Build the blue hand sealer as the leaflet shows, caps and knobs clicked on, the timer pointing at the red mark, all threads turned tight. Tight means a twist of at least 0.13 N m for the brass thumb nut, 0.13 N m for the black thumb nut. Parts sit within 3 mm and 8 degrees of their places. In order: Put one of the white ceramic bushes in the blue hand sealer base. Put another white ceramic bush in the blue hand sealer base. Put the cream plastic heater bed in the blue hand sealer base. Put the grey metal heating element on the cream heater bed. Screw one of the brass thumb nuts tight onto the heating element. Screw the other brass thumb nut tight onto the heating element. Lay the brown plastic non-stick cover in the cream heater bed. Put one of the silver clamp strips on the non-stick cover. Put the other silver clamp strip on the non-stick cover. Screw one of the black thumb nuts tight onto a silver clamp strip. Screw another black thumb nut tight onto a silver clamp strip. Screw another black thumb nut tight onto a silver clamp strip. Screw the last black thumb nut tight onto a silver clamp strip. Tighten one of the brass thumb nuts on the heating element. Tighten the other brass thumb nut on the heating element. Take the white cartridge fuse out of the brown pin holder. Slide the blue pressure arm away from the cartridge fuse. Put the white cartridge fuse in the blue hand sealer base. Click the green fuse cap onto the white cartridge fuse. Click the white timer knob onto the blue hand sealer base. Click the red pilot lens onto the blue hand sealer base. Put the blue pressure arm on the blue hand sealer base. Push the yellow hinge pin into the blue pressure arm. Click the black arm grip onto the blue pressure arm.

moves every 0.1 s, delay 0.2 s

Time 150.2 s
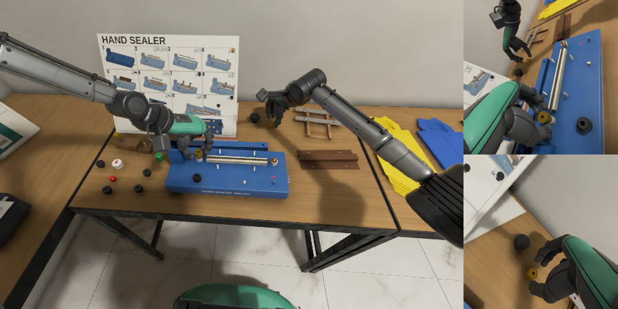C552 R536617379500600500481500598033t515523624i524571625m506571625r490540566l479539559e584571281 L477606337500600502417501445026t515474625i524433626m506433625r490460565l479461559e412497286 E504543

hold
hold
Le495503499
hold
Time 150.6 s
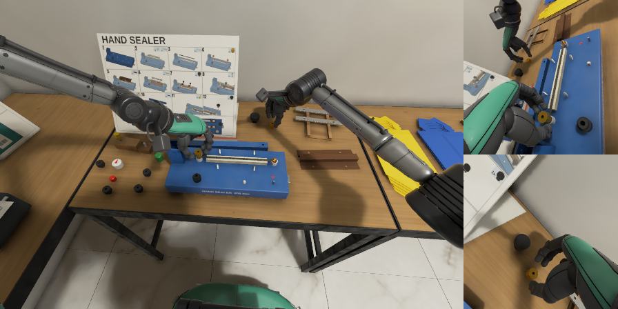C552 R536617378500600500481500598033t515523624i524571625m506571625r490540566l479539559e584571281 L477606337500600502417501445026t515474625i524433626m506433625r490460565l479461559e411498285 E504543

hold
Le495503499
Le493506499
Le492507499
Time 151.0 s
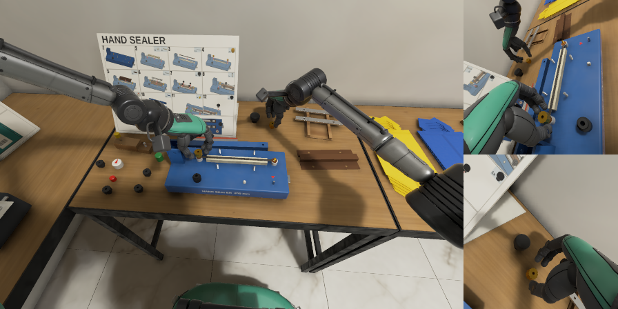C552 R536617378500600500481500598033t515523624i524571625m506571625r490540566l479539559e584571281 L477606337500600502417501445026t515474625i524433626m506433625r490460565l479461559e410499285 E504543

Le493507499
Le493507499
Le491510499
Le490510498
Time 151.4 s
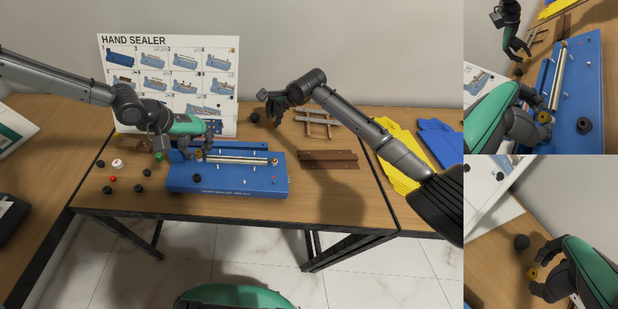C552 R536617378500600500481500598033t515523624i524571625m506571625r490540566l479539559e584571281 L477606337500600502417501445026t515474625i524433626m506433625r490460565l479461559e406502285 E504543

L500499499e490511498
L501500499e490511498
Le490512498
L500500500500498500500e492510498
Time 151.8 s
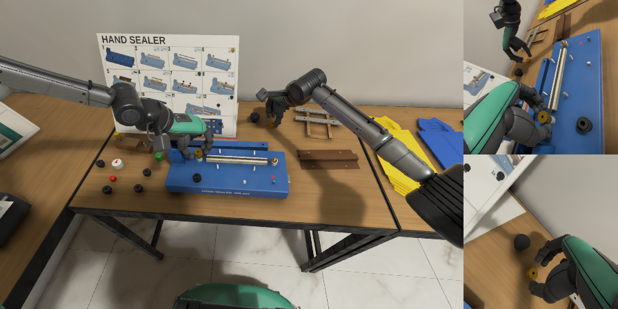C552 R536617378500600500481500598033t515523624i524571625m506571625r490540566l479539559e584571281 L477606337499600502417501445026t515474625i524433626m506433625r490460565l479461559e402506284 E504543

L499500499500491500500e496503498
L500501498500484500500
L501500499500481500500
L500500500500478500500t500494500i500505500m501504500
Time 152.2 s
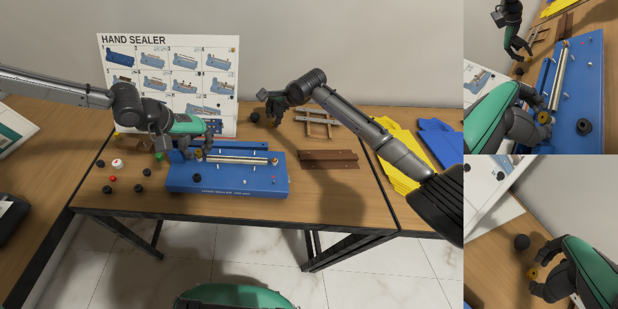C552 R536617378500600500481500598033t515523624i524571625m506571625r490540566l479539559e584571281 L477606336499600502424501435026t515474625i524433626m506433625r490460565l479461559e400509283 E504543

L500500500500471500500i500506500m501505500
L500499501501476500500t500494500i500506500m500505500e499509503
L500499500500503500500t500498499i500502499m500501499
L500500499499529500500t500494498i499502499m500502499
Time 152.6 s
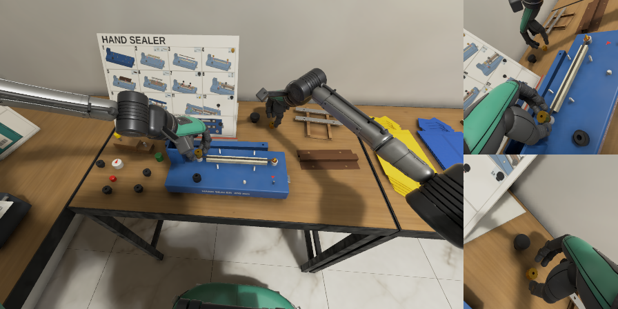C552 R537617378500600500481500598033t515523624i524571625m506571625r490540566l479539559e584571281 L477606336499600502448501415017t515469625i524438626m507436626r490460565l479461559e397516283 E504543

L500500500500533500500t501490496i499504498m500503498r500500498l501499498
L500499501501524500500t501489497i499506498m500506498r500500497e521471504
L500498502501517500500t500490497l501500497e512487503
L500498502500515500500t499492498i499504499m500504499r500500497l500500497
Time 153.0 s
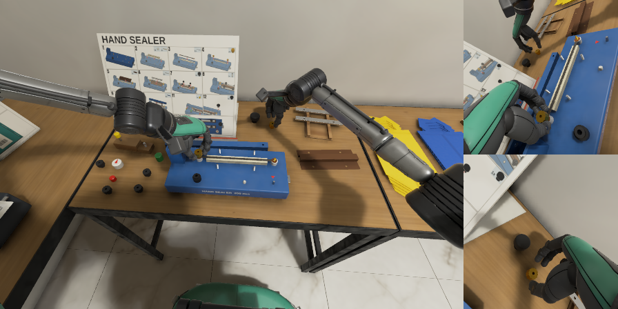C552 R536617378500600500481500598033t515523624i524571625m506571625r490540566l479539559e584571281 L477606336499600502424500435015t516467624i524439625m506437625r490460564l479461558e403505284 E504543

L501499501500516500500t498490497r500500497
L500498500500517499500t497489497r500500497l500500498
L500498501500519500500r500500497l500499498
L501498501500527500500l500499498
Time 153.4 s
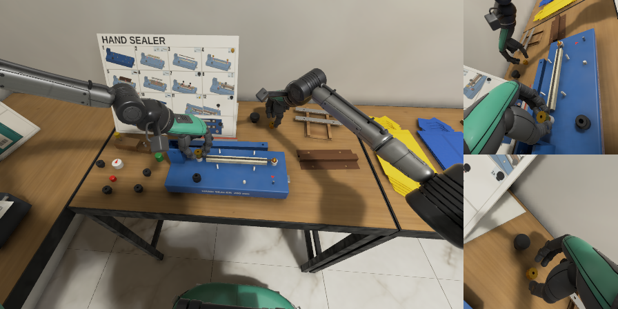C552 R536617379500600500481500598033t515523624i524571625m506571625r490540566l479539559e584571282 L477606337499600502411500454015t517468624i523439625m507438625r491460561l479461555e398514283 E504543

L501498501500536500500
L500499501500543500500r499499498l500499498e512519515
L500499501500549500500e527502523
L501498500499553500500t498495498i500502499m500502499r500499500
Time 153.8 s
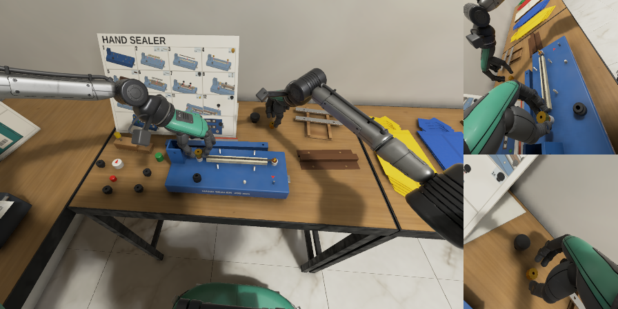C552 R537617379501600500481500598033t515523624i524571625m506571625r490540566l479539559e584571282 L476606337499600502400499494015t517468624i523439625m507438625r491460558l479460553e398525286 E504543

L501499500499554500500t500501500i500501500m500501500r501501501l500501501
L501499500499543500500t500501500i500499500m500499500e540493522
L501499500499523500500t500501500i500498500m500498500
Lt499501500i500498500m500497500
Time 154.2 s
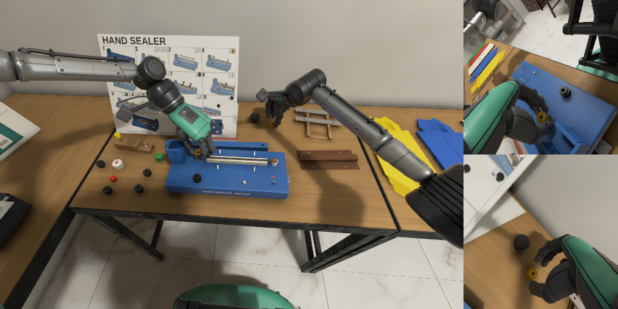C552 R536617379500600500481500598033t515523624i524571625m506571625r490540566l479539559e584571281 L476607337500600503421498561017t518470625i524439625m507438625r491460558l478459552e413523296 E504543

Lt499502500i500497500m500497500
Lt499503500i500497500m500497500
hold
Li500498500r500500502l501500502
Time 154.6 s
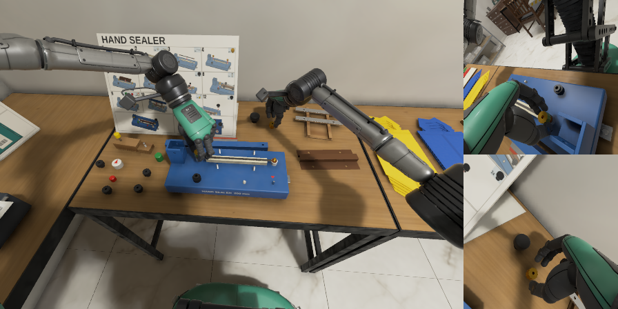C552 R537617379500600500481500598033t515523624i524571625m506571625r490540566l479539559e584571281 L477606337500600502429499570022t517472625i524436625m507434625r491461558l478460553e415523297 E504543

L499500499t499500500r499499505l500500503
Ll500501503
Li500499500r499500503l500500502
Lr500500502l500500502
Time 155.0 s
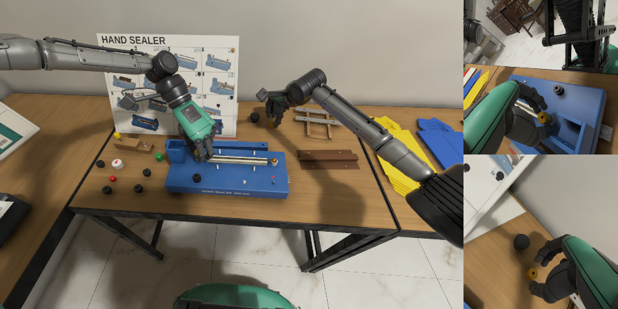C552 R536617378500600500481500598033t515523624i524571625m506571625r490540566l479539559e584571281 L476606336500600502429499570026t516474625i524433625m507433625r490460561l478460555e415523297 E504543

Lr500500502
L500499499t499502499i500498500m500497500r500500502l500500502
L500494499r500500502
L500487500t499502500i500498500
L499479500501499500500l501500501
